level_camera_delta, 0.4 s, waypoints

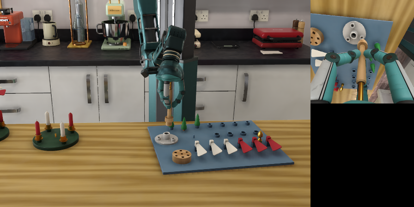R 54 464 1238, 0 100 -1, 28 0 96, 9, tips 0 -13 151, 11 6 151, -12 7 151. Base. Camera 600, 0 35 94, 100 -1 0

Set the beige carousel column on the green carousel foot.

R353479492501528500491t500510494i486492492m515492491
